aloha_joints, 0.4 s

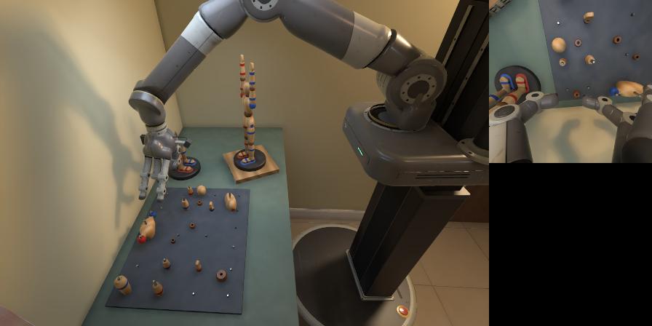R joints 8 57 7 75 -22 56 -93, 726 -43 128, 1 0 -100, 20 98 1, 37, tips 0 -32 158, 30 125 157, 0 29 160, -30 125 156. Torso joints 821. Base. Camera 432 596 692, 4 -77 -63, -100 -2 -4
[0.137, 0.991, 0.115, 1.312, -0.382, 0.974, -1.623, 0.24, 0.000, -0.032, 0.158, 0.030, 0.125, 0.157, 0.000, 0.029, 0.160, -0.030, 0.125, 0.156, 0.821, 0.000, 0.000, 0.000]

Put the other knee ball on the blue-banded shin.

[0.179, 1.113, 0.226, 1.159, -0.513, 1.006, -2.079, 0.24, 0.000, -0.032, 0.158, 0.030, 0.125, 0.157, 0.000, 0.029, 0.160, -0.030, 0.125, 0.156, 0.821, 0.000, 0.000, 0.000]
